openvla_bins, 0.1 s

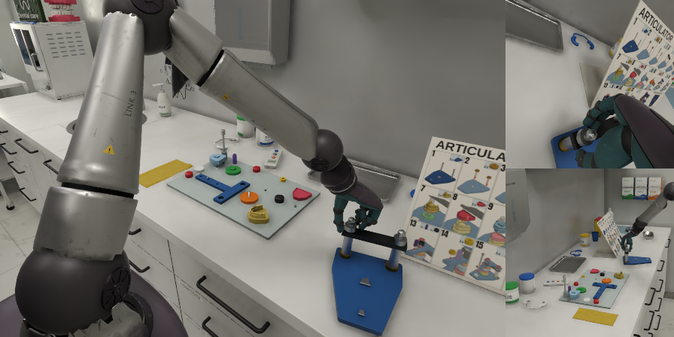R 222 127 686, -2 88 47, 94 -14 30, 35, tips 15 22 124, 24 72 125, 6 72 125, -10 40 64, -21 40 58. Base. Camera 549, -1 -88 -48

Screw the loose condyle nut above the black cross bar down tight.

128 128 128 128 100 112 93 128 128 128 128 128 128 128 128 128 128 128 128 128 128 128 128 128 128
